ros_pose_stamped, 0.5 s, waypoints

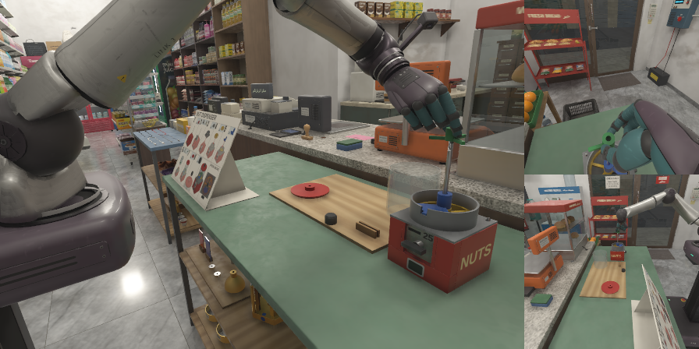R 675 -207 275, 45 -34 -82, -60 -80 0, 6, tips 15 33 124, 15 62 125, 7 45 63, -10 42 56, -22 42 51. Base. Camera 128 -511 391, 45 84 -31, 87 -50 -7
pose: {position: {x: 0.6754, y: -0.2071, z: 0.2754}, orientation: {x: 0.906, y: -0.301, z: 0.281, w: 0.096}}
gripper: {position: 0.0059}
thumb: {thumb_x: 0.0153, thumb_y: 0.0325, thumb_z: 0.1238}
index: {index_x: 0.0153, index_y: 0.0621, index_z: 0.1250}
middle: {middle_x: 0.0070, middle_y: 0.0447, middle_z: 0.0630}
ring: {ring_x: -0.0099, ring_y: 0.0422, ring_z: 0.0561}
little: {little_x: -0.0217, little_y: 0.0416, little_z: 0.0506}
base: {forward: 0.0000, left: 0.0000, turn_left: 0.000}

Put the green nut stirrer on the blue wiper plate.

pose: {position: {x: 0.6757, y: -0.2068, z: 0.2602}, orientation: {x: 0.906, y: -0.301, z: 0.282, w: 0.095}}
gripper: {position: 0.0000}
thumb: {thumb_x: 0.0172, thumb_y: 0.0514, thumb_z: 0.1173}
index: {index_x: 0.0184, index_y: 0.0435, index_z: 0.1184}
middle: {middle_x: 0.0070, middle_y: 0.0447, middle_z: 0.0629}
ring: {ring_x: -0.0104, ring_y: 0.0417, ring_z: 0.0567}
little: {little_x: -0.0210, little_y: 0.0408, little_z: 0.0512}
base: {forward: -0.0001, left: 0.0000, turn_left: 0.000}
